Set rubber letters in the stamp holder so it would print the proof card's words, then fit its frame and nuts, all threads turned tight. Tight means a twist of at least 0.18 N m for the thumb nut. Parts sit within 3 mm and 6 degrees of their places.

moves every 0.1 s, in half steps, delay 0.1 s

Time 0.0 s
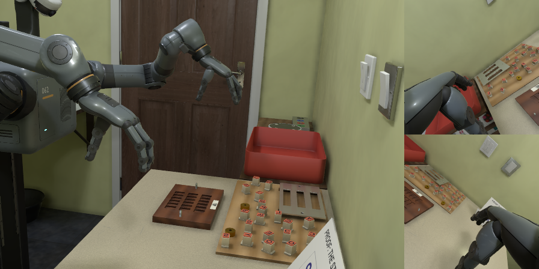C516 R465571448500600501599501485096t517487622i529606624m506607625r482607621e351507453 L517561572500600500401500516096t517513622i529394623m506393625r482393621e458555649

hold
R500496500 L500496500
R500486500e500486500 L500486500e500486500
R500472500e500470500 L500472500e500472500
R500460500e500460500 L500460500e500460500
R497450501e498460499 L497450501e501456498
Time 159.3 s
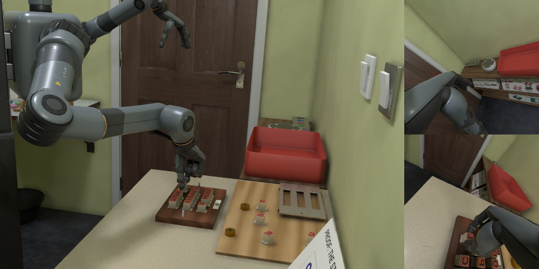C516 R495618536490599491553513584003t517534623i525560624m506545563r486543557e424555459 L476526672500600500416500446096t517513622i529394623m506393625r482393621e381521689

R505502504503500497500
R500504500512500489500
R494504494519500483500
R492506493514500486500
R496504494507500492500
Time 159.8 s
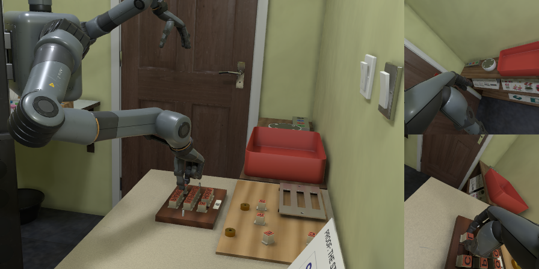C516 R495619536498600500554501584003t517533623i525560624m506545563r486543557e416555459 L476527672500600500416500446096t517513622i529394623m506393625r482393621e381521689

R499504497
hold
hold
hold
hold
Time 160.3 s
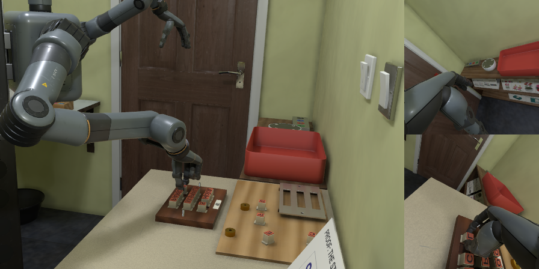C516 R494619535500600502554498584003t517534623i525561624m506545563r486543557e415555459 L476527672500600500416500446096t517513622i529394623m506393625r482393621e381521689

hold
Rt502507498i499492498
Rt500501500i500499500
Rt500499500i500501500
Rt500498500i500501500
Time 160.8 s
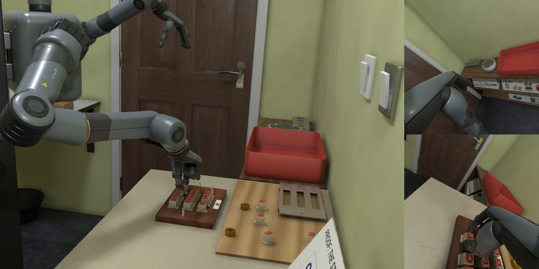C516 R494619535500600502554498584004t516533624i525562625m506545563r486543557e415555459 L476527672500600500416500446096t517513622i529394623m506393625r482393621e381521689

Rt500498500i500502500
Rt500498500
Ri500501499
hold
Rt500499500m500500501
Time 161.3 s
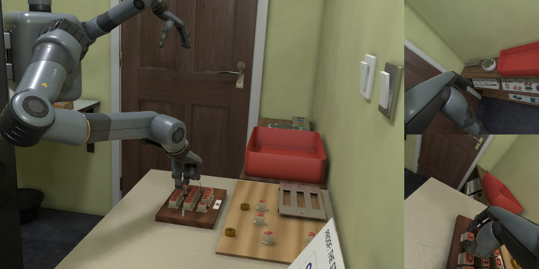C516 R494620535500600502554499584008t516530623i525564624m506545563r486543557e415555459 L476527672500600500416500446096t517513622i529394623m506393625r482393621e381521689

Rt501498500m500499505r500499505
Ri500500501m500500506
Rm500500506r500499505
Rt500499500m500500506r500499505
Rm500499505r500499505
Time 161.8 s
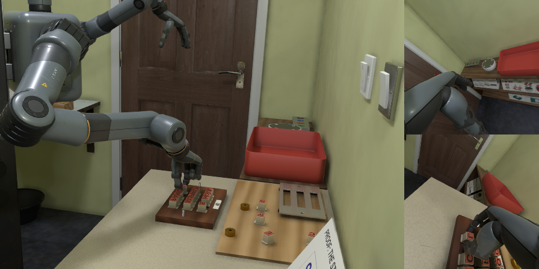C516 R494620535500600502554498584009t517528623i525564625m506544571r487541563e415555459 L476527672500600500416500446096t517513622i529394623m506393625r482393621e381521689

R500494500m500499504
R500486500m500500502
R500478500
R499470502
R509472493
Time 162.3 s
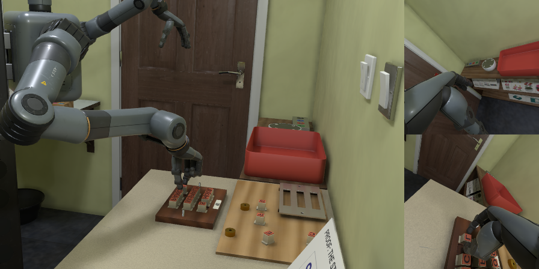C516 R494615535500600502554498584009t517528623i525564625m506544575r487540566e415553458 L476527672500600500416500446096t517513622i529394623m506393625r482393621e381521689

R524482479499502496500
R548486460496504492500t500496500i501504500
R572488441496506488500
R586490431496506486500
R590490426495506485500
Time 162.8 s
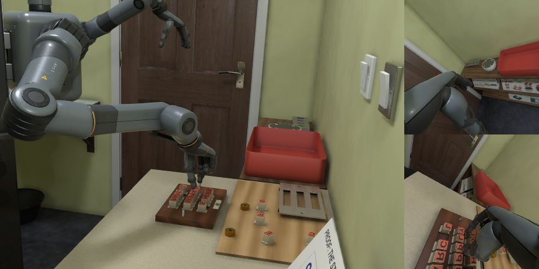C516 R510611523508600499557496582015t517525623i525568625m506544575r487540566e419551456 L476527672500600500416500446096t517513622i529394623m506393625r482393621e381521689

R590492426495508485500
R589494428495508485500
R587496427494506487500
R587496427493506485500
R587498427493508485500
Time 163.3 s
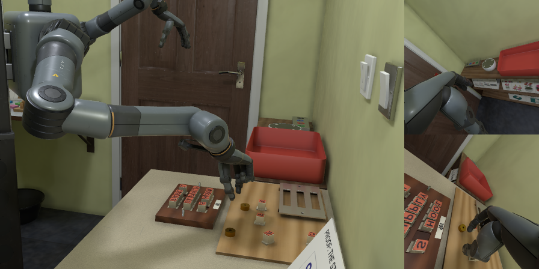C516 R535610503521598493561492579015t517524623i525568625m506544575r487540566e430550457 L476527672500600500416500446096t517513622i529394623m506393625r482393621e381521689

R587500427492508487500
R587500427495506485500
R587502427495506485500
R587504429492508487500
R584506432492508487500
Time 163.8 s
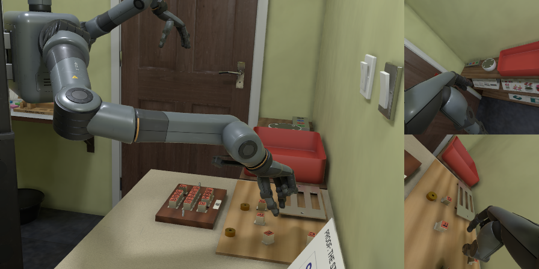C516 R560610482532594486565489575015t517524623i525568625m506544575r487540566e444552463 L476527672500600500416500446096t517513622i529394623m506393625r482393621e381521689

R569508442494506487500
R548508460494504492500
R527506478
R511502493499500497500
hold
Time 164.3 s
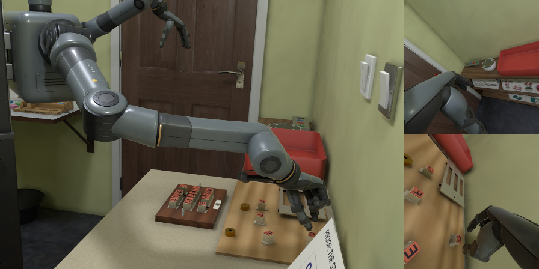C516 R572612473538591482566487574015t517524623i525568625m506544575r487540566e454553468 L476527672500600500416500446096t517513622i529394623m506393625r482393621e381521689

hold
R498500499
R500510500
R503522503
R503532503
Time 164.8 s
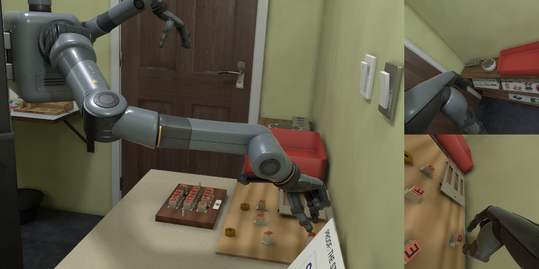C516 R572614473538591482566487574015t517524623i525568625m506544575r487540566e454555469 L476526672500600500416500446096t517513622i529394623m506393625r482393621e381521689

R502534501498500499500
R500530500
R500518500
R500508500t500506500i500495500
hold
